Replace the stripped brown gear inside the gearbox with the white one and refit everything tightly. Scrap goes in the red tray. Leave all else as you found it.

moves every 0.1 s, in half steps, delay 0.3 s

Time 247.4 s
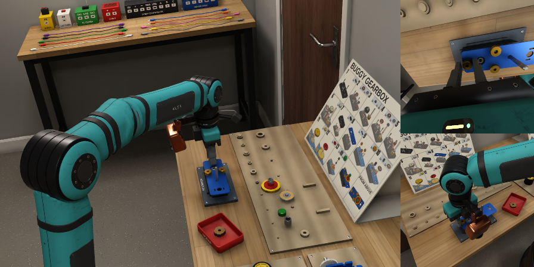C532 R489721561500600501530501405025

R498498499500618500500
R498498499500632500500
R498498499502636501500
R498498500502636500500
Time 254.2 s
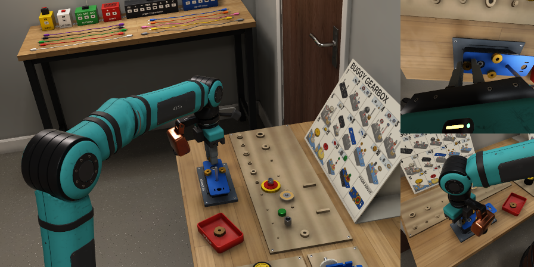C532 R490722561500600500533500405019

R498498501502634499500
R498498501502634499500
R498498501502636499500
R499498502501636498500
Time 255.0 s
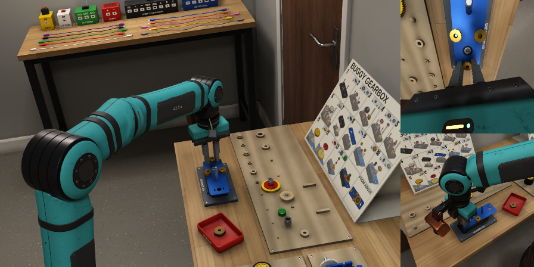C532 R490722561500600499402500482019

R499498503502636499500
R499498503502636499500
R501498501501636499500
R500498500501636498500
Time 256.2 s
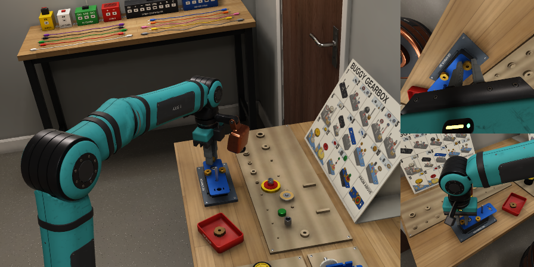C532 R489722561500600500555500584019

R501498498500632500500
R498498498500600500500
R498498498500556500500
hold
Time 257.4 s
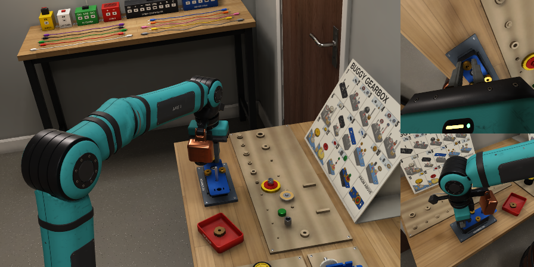C532 R490722561500600500600500495026

R498496499500364500500
R498498499500364500500
R499498499501364499500
R499498498502366499500
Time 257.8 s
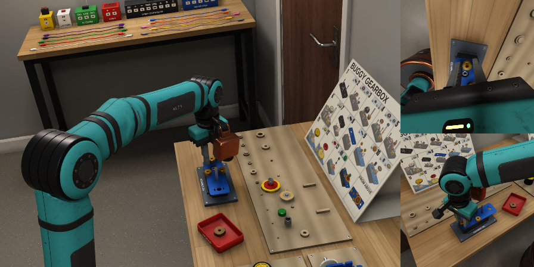C532 R489722561500600500580500560025

R499498498500366500500
R500498498500364500500
R498498498500364498500
R498496498500364498500
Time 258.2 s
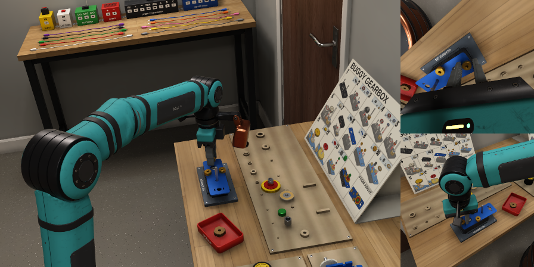C532 R489722561500600500511500599025

R499496497500366500500
R498498499500366500500
R499498499500364500500
R499498498500364500500
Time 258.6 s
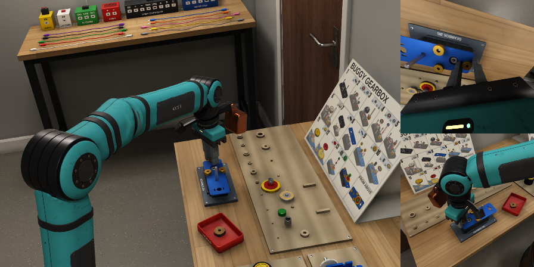C532 R489722561501600500436500577025

R499496498500364500500
R500498500500366500500
R500498500500366500500
R498498500500364500500
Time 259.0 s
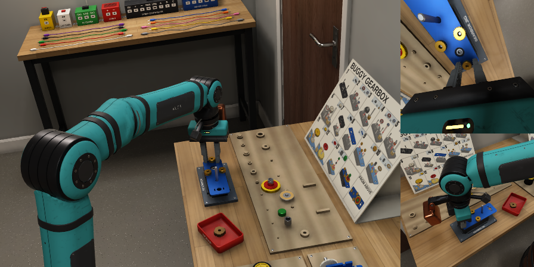C532 R489722561501600500400501506025

R499498497500364500500
R498496499500374500474
R499496498500446500500
R500496500500532500500
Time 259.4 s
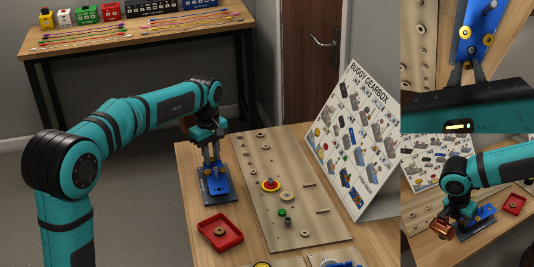C532 R489722561501600500427501432025

R500498500500600500500
R500498500500628500500
R499498498500634500500
R498498499502634501500
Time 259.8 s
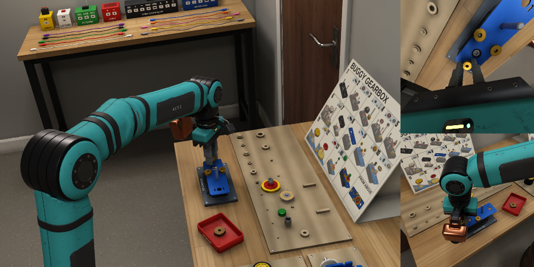C532 R489722561501600500444501417020

R498498499502634501500
R498498499502636501500
R498498500500634500500
R498496498500634500500
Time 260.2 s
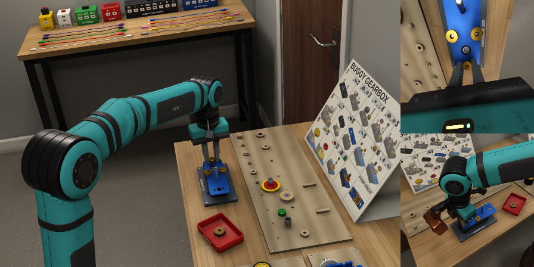C532 R490722561500600500402500482020

R497496499500634500500
R497496499500634500500
R499496498500634500500
R498496499500634500500
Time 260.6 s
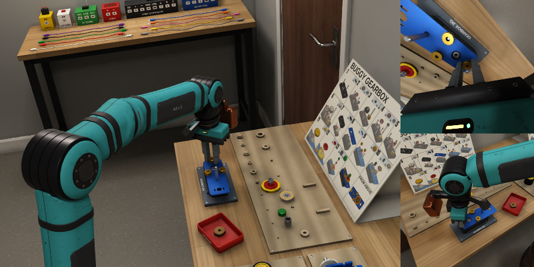C532 R490722561500600500425500566020

R498496499500634500500
R498496500500634500500
R498496500500634500500
R498496500500636500500
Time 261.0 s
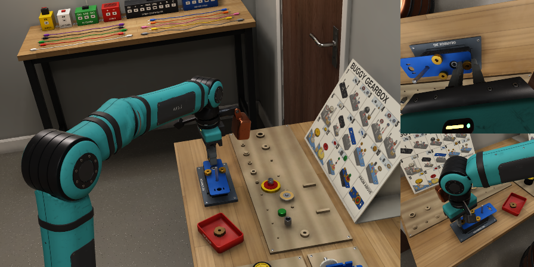C532 R490722561500600500495500600020

R498498501500636500500
R498498501500626500500
R499498499500586500500
hold
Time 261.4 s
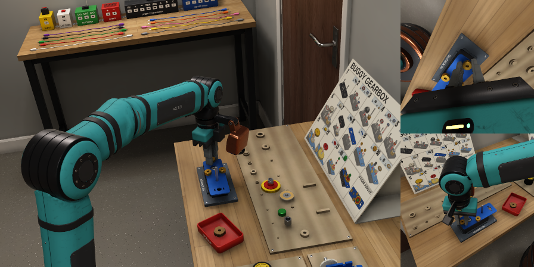C532 R490722561500600500561500579020

R499498497500514500500
hold
hold
R498498499500500500510
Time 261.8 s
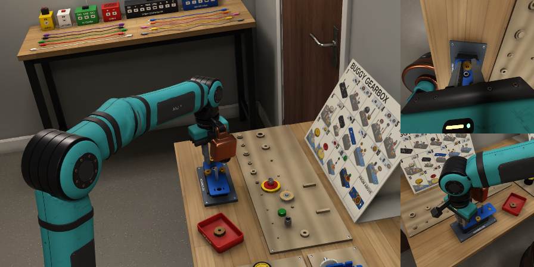C532 R489722561500600500590500543020

R498498499500500500507
hold
hold
hold
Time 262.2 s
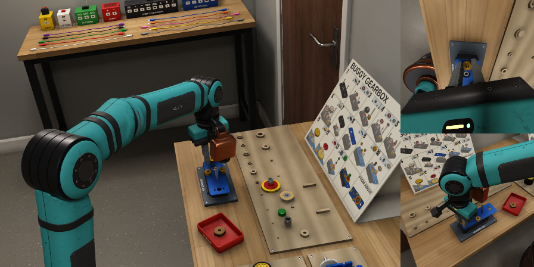C532 R489722561500600500591500543027

R499488497501492498500
R503474495501476498500
R512462479500454500500
R529460459500432500503
R546468434500412500500
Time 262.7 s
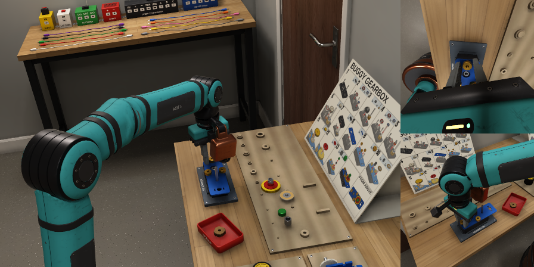C532 R490721561501600500588499547027

R560480417500396500500
R567492408500388500500
R569498403499386498500
R570502404499386498500
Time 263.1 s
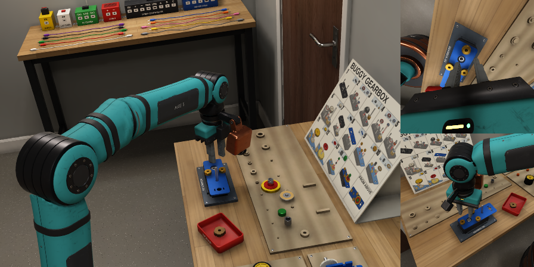C532 R496715552500600500557500582030

R569506403499384498500
R569510403500384498500
R569512405500384498500
R570516404500384498500
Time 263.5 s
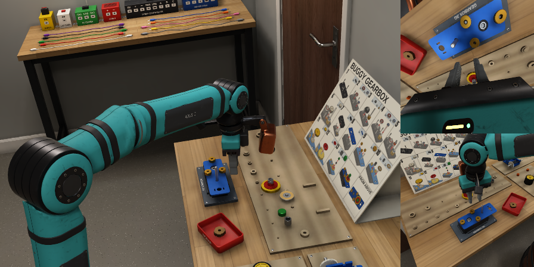C532 R507716538500600500501500600030

R569516406498384499500
R568516403498384499500
R566516406499386499500
R565516409499388498500
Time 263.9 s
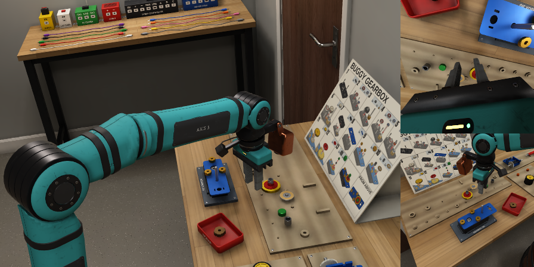C532 R519718521500600501437499578030

R560514414499396498500
R548512431499416498500
R534508451500440500500
R518504472500466500500
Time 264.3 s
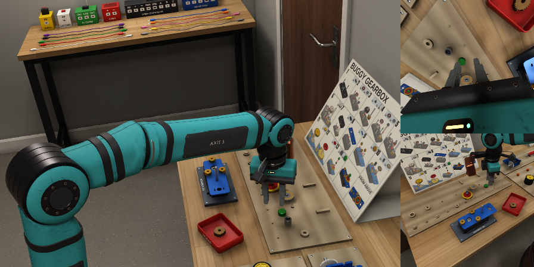C532 R533722504500600500401500514030

hold
hold
hold
R498498500
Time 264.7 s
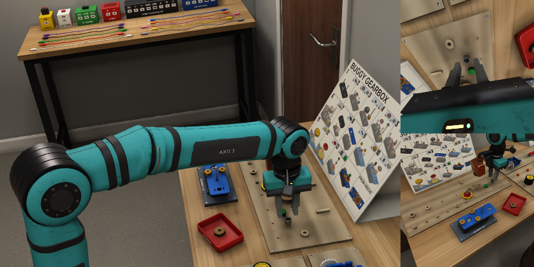C532 R537724497500600501401500487030

R498508500
R498522500
R498532500
R498532500
R498520500
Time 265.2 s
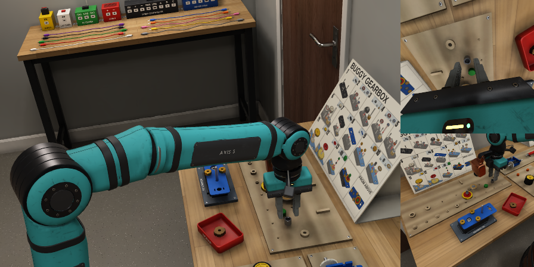C532 R537724497500600501401500486030

hold
hold
hold
R496498499498500500470
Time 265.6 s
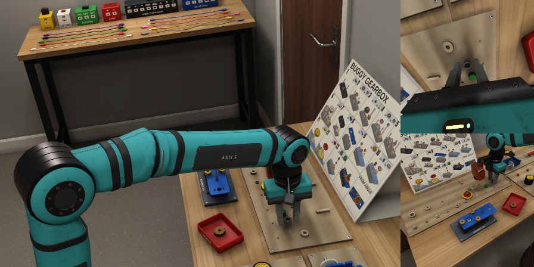C532 R537730497500600500401500486030

R496496499
R496482501
R491464509
R472448530
R450440556
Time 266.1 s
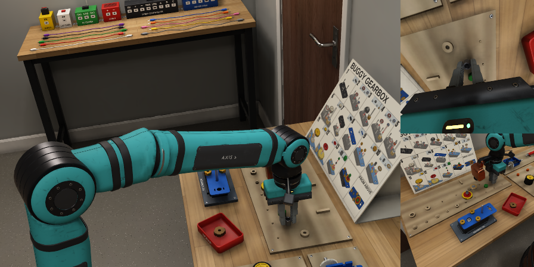C532 R537730497500600500401500486017

R430440579
R419446592
R415450599
R413452601
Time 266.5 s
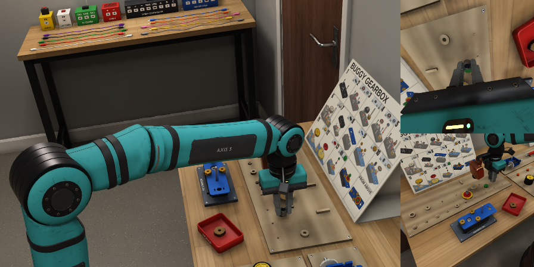C532 R534723502500600499401500486017

R413452601
R413452601
R411456601502502500500
R411462603
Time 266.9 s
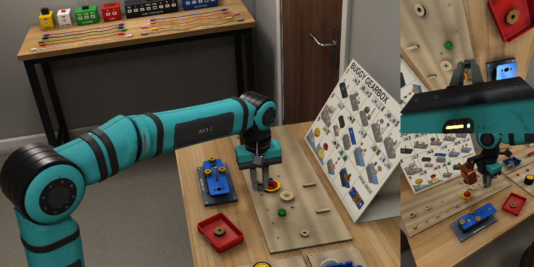C532 R520714518501600499401501486017

R411480601
R416500598
R429530581
R445554563
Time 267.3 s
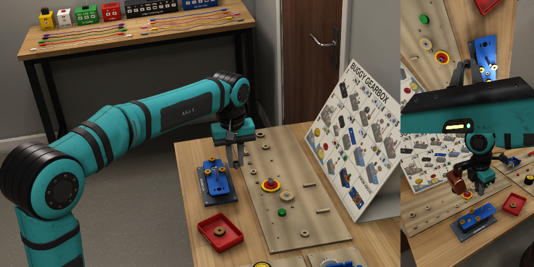C532 R503706538501600499401501487017

R466560540
R481552520
R491532507
hold
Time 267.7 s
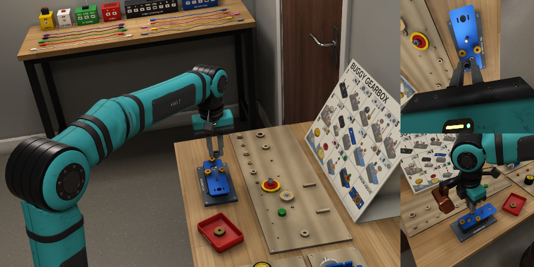C532 R492712552501600499401501487017

hold
hold
hold
R500500498
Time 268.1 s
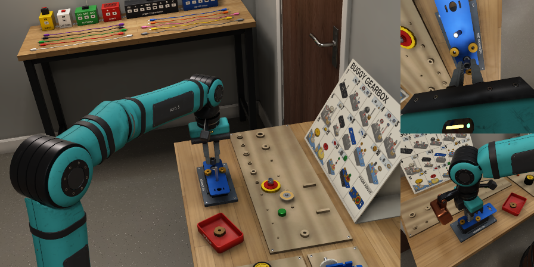C532 R490717554501600500401500487017

R500502498
R500506498
R500508498
R500510498
R500512498
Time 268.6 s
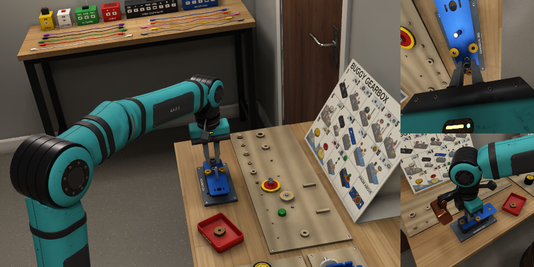C532 R490718554500600500401500487017

R498512498
R498512498
R498510498
R498510500
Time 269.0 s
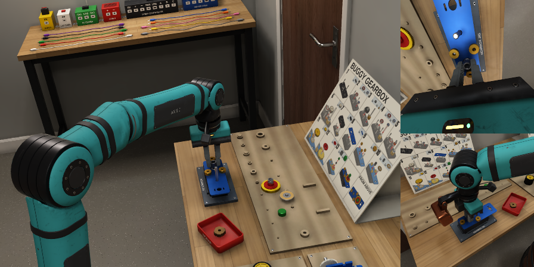C532 R491720554500600500401500487017

R498498498
hold
hold
hold
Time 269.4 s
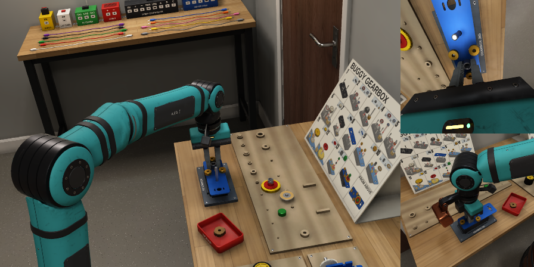C532 R491722553501600500401501487017

hold
hold
R500496500500500500510
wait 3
R498496498
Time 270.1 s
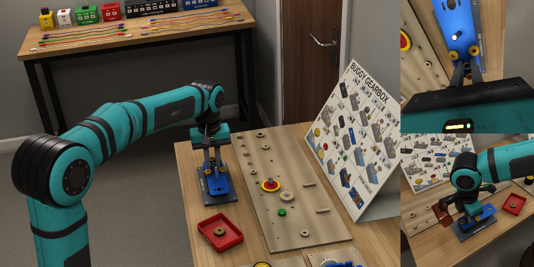C532 R491722554500600500401501487026

R498482498
R501464496
R513438490
R529420482500500500525
R553428467
